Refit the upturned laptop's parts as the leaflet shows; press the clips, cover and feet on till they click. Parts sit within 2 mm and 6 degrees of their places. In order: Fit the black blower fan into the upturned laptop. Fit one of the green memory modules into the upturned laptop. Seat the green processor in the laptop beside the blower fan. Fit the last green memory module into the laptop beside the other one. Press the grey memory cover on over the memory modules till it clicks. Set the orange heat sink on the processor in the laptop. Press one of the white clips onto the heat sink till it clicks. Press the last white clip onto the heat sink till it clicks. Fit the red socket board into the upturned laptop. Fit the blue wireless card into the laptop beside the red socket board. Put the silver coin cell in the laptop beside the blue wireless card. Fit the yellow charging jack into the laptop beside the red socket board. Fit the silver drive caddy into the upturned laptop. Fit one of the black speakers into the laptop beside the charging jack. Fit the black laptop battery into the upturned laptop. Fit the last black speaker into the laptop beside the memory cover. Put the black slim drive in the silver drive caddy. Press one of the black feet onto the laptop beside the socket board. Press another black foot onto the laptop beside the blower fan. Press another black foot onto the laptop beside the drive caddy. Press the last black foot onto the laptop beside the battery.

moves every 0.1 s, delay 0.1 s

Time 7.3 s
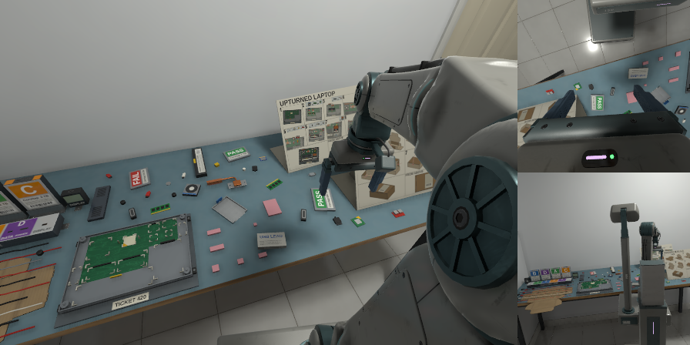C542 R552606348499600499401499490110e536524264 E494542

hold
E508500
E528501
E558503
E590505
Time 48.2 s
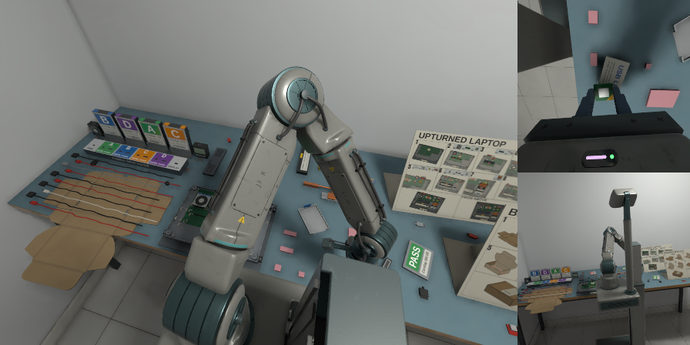C548 R564685310500600500516500599034e514562345 E426549

R494495504500497500500
R485490510500492500500
R472489519500483500500
R460490526500474500500
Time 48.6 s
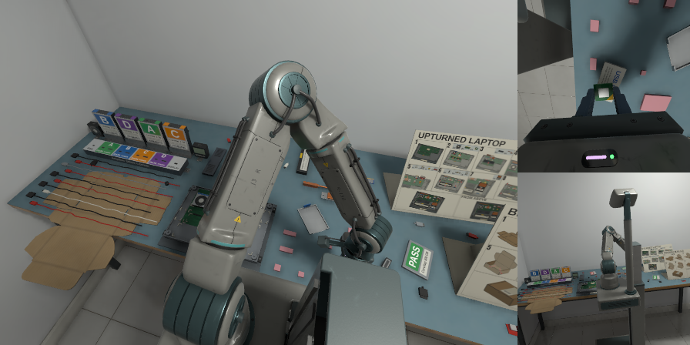C548 R558681314500600500503500600034e507557344 E426549

R454492530500467500500
R456494529500464500500
R460496527500464500500e467483490
R462497525500464501500e471486490
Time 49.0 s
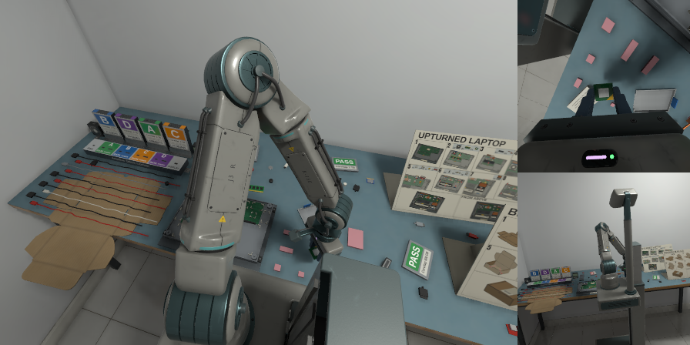C548 R539679327500600500453501588034e490548340 E426549

R464498524500463501500e476487489
R465499523501463500500e479488488
R466499522501464500500
R467499522500464500500
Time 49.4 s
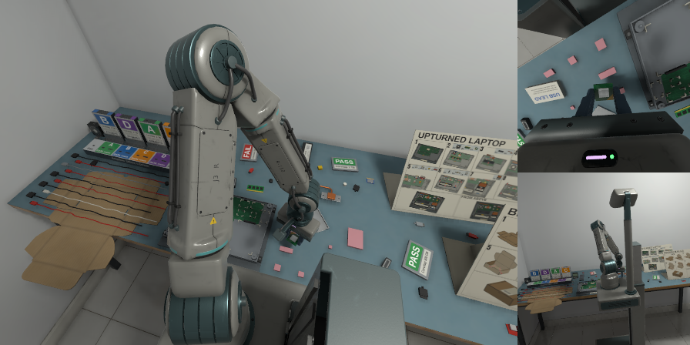C548 R524678337500600500413500550034e480543335 E426549

R468499522500463500500
R467500522500463501500
R467500522500464501500
R467500522500464500500
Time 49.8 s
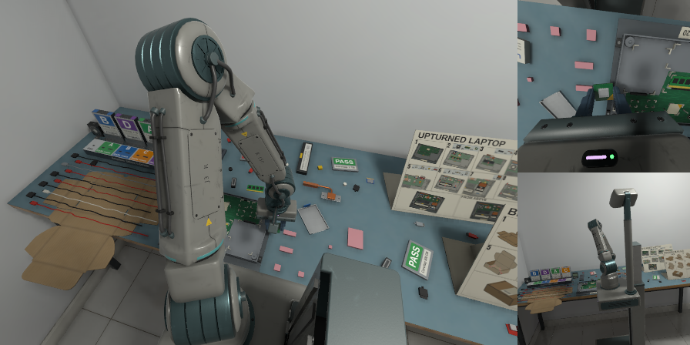C548 R510678346499600500400499496034e473540332 E426549

R466501522501464500500
R465501523501464500500
R464502524500464500500
R462503525500464500500e479505502
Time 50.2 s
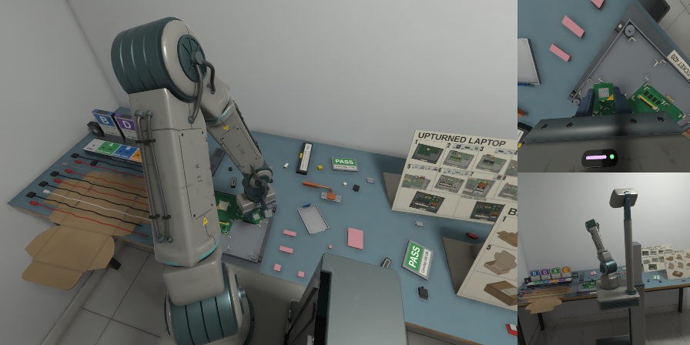C548 R494679356500600500417500444034e467540331 E426549

R459505527500463500500
R457506528500464500500
R457508528500469500500
R461511526500474500500
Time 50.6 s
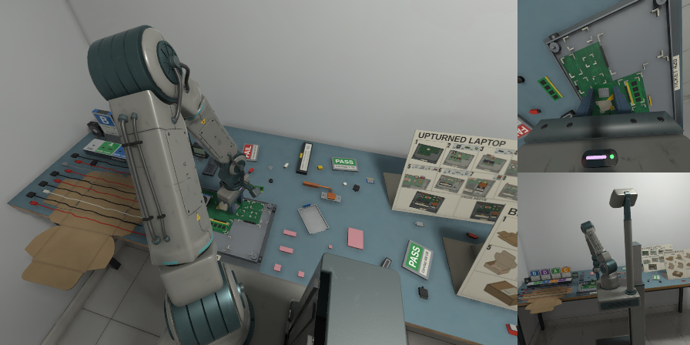C548 R476681368500600499457499410034e457544333 E426549

R472512519501483501500
R485511510501492501500
R494507503
R498502501
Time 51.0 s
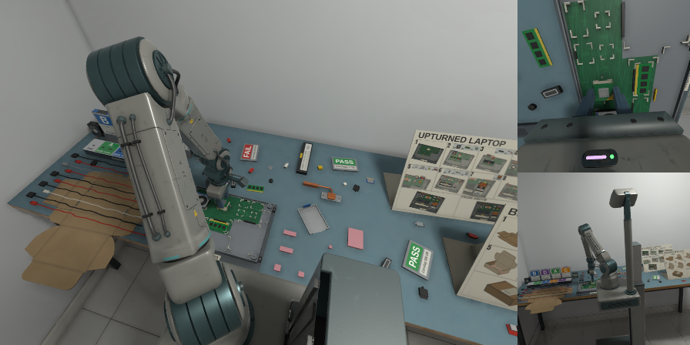C548 R468686373499600500472500404034e454548337 E426549

R500500500500500500500
R501499500
hold
hold
hold
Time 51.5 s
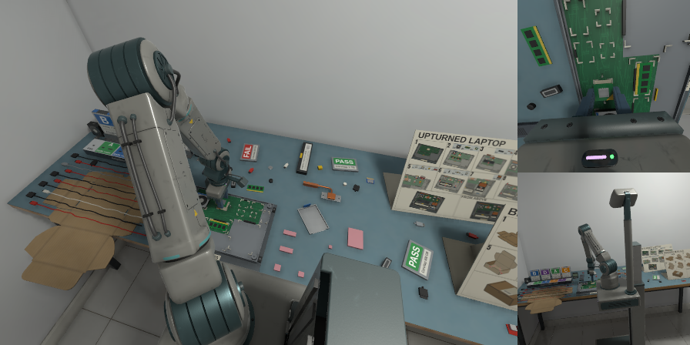C548 R468686373499600500473500404034e454548337 E426549

R500507500500500499500
R500513501
R500513501
R500509500
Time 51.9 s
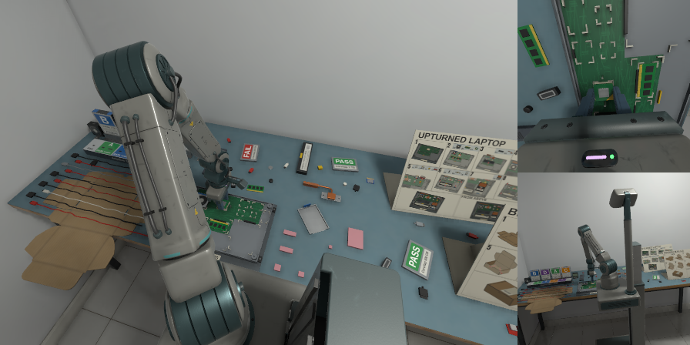C548 R468690373500600500472500404034e454551340 E426549

hold
hold
R500501500
hold
hold
R500500500
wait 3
R500500500500500500510
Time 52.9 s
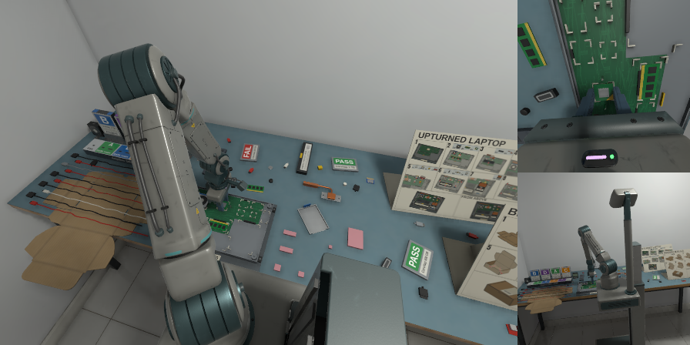C548 R468691373500600500473500404034e454551341 E426549

R500500500500500500506
hold
hold
hold
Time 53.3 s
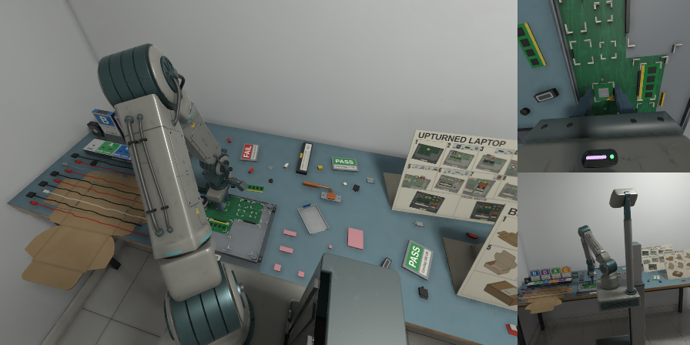C548 R468691373500600500473500404040e454551341 E426549

hold
R500494500
R501488500499501500500
R507488504499506500500
R513492510500512500500
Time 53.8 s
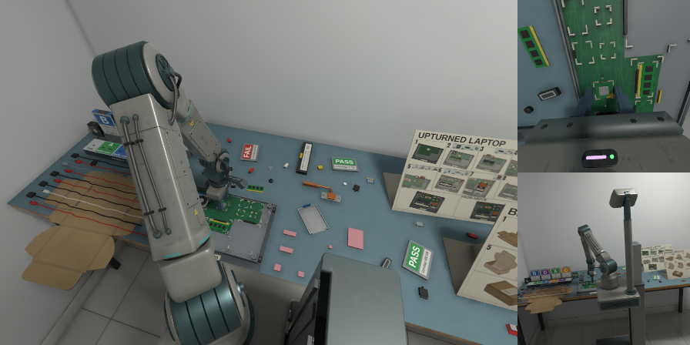C548 R469687374500600499469499405040e453550339 E426549

R519496515500522500500
R522498517500530500540
R523499518500535500540
R522499517500536500534
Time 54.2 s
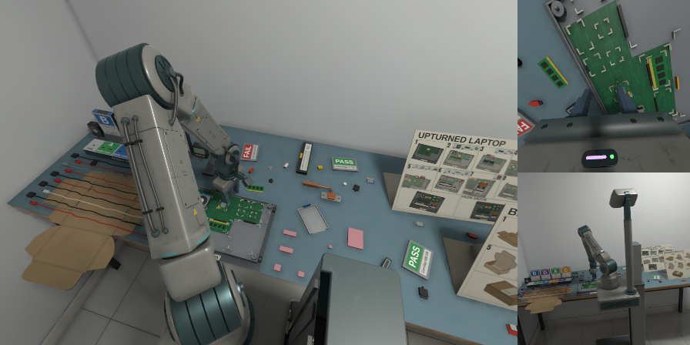C548 R478686381500600499433499426078e453553342 E426549

R521500516501536500500e493513510
R521500516501536500500
R521501516500536500500
R522503516500536500500
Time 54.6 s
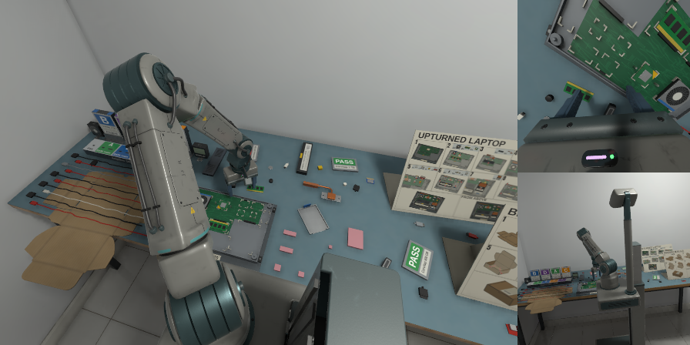C548 R487686388499600499404499472082e451559346 E426549

R522505517500533499500
R521507517500529500500
R517509513500520500500
R512509508500512500500
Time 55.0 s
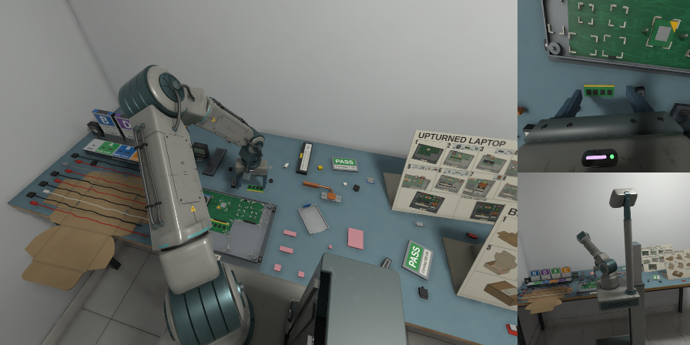C548 R496689395500600499401500514082e452567353 E426549

R505506504
hold
hold
hold
hold
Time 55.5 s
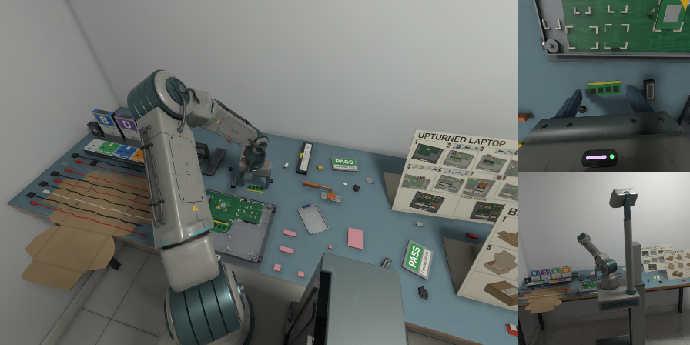C548 R497691396500600499402500518082e453569354 E426549

R500506501
R500512502
R500513502
R500510501
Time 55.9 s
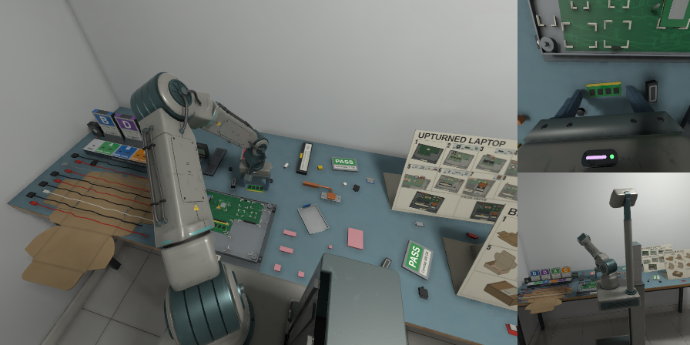C548 R497695397500600499402500518082e453572356 E426549

R500506500501500499500
hold
R500500499500500500500
hold
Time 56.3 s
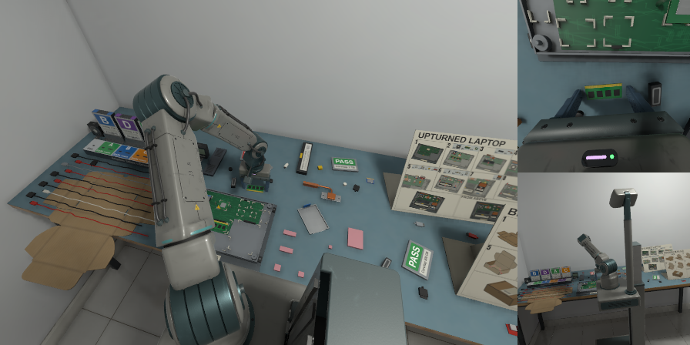C548 R497696397500600500402500518082e454572357 E426549

hold
hold
R500499500500500500481
hold
hold
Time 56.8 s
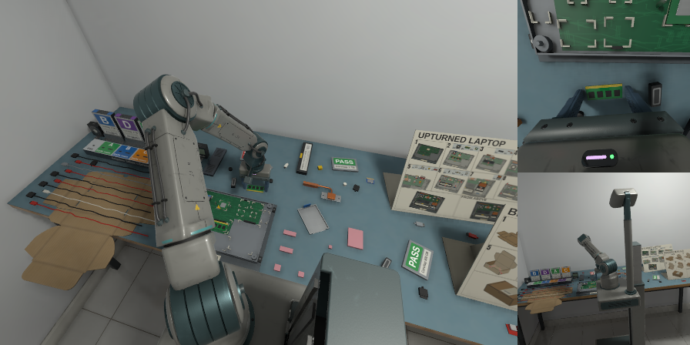C548 R497696397500600500402500518067e454572356 E426549

hold
hold
R500500500500500500494
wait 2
R500492500
R499483499500499500500e494491493
R493479495500494500500
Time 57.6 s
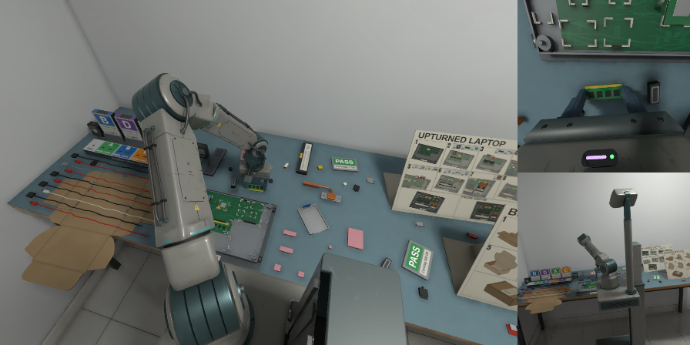C548 R497693397500600500401500517067e453570355 E426549

R486481490500486500500
R481485486500477500500
R478489483500470500500
R477493483500466500500
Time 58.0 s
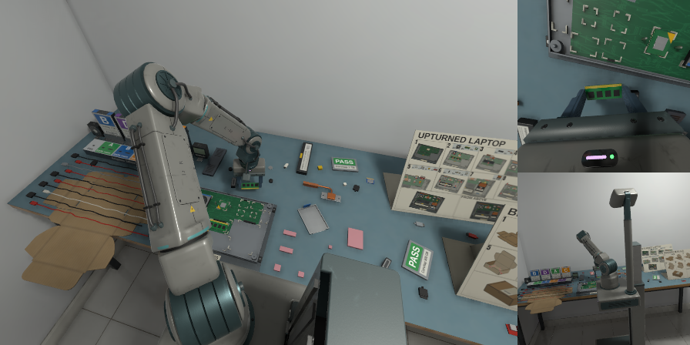C548 R490686391500600500401500485067e451561348 E426549

R478495484500465500500
R480497485500465500500e501486487
R481497486500465500500
R481498487499465500500
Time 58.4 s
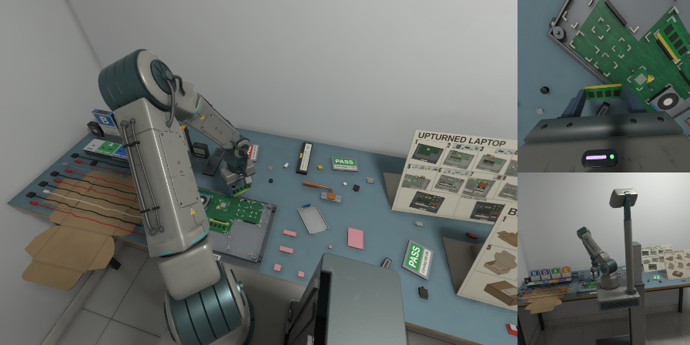C548 R481684384500600500422500437067e452553342 E426549

R483498487500465500500
R483499487500465500500
R483499487500465500500
R483500488500465500500
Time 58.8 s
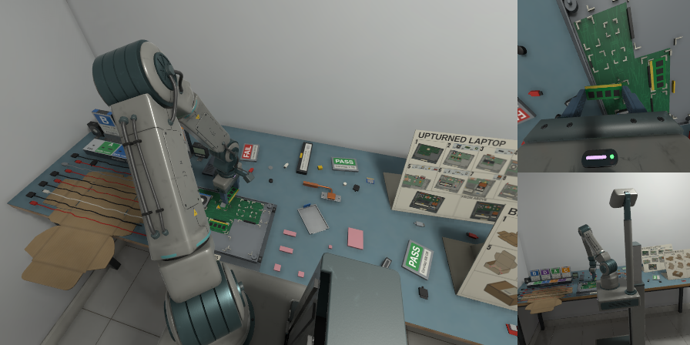C548 R473683379500600500465500406067e455549338 E426549

R484500488500465500500
R484500488500465500500
R483501487500465500500
R482501487500465500500e499496495
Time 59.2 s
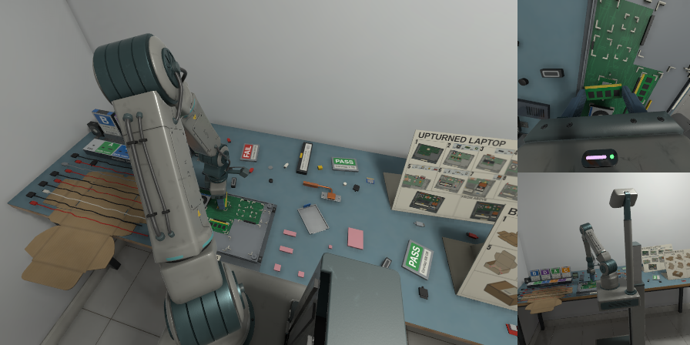C548 R465684372500600500525500403067e458546335 E426549

R482500487500465500500e498496495
R481501486500465500500e500496495
R481502486500465500500e500497496
R480502485500465500500e498497496
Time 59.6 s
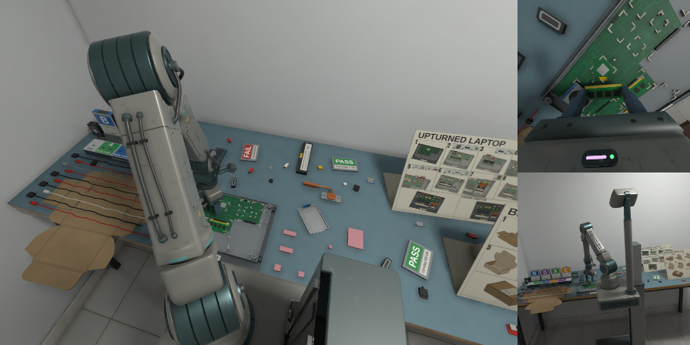C548 R458684367500600500566500425067e457544333 E426549

R478502484500466499500e496498495
R477503483500469499500e494499496
R479504484499474500500e493500497
R484505488499482500500e494502501
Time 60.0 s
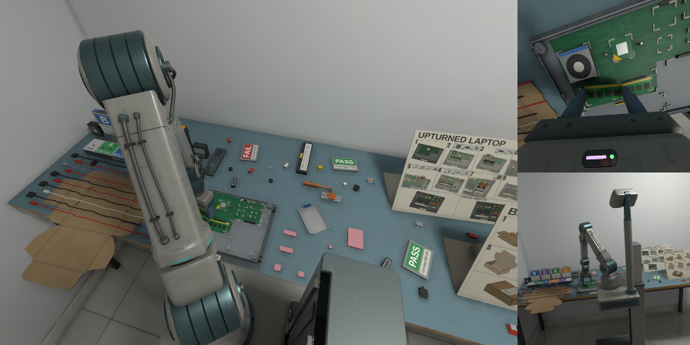C548 R448686360500600499594499466067e454544332 E426549

R490506493500489500500e496503503
R495504497
R499502499
hold
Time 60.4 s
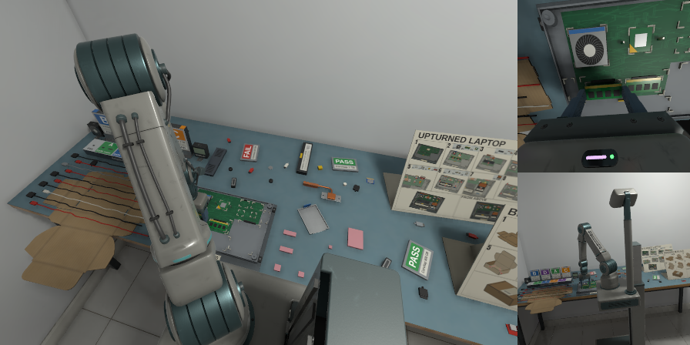C548 R446687358500600500596499472067e453545332 E426549

hold
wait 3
R500504499500499500500
R500508499500499501500
R500509499
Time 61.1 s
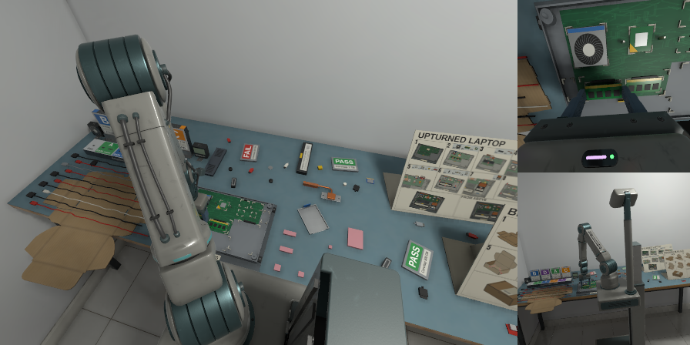C548 R446689358500600499596500473067e453546334 E426549

R500507500
hold
R500501500
hold
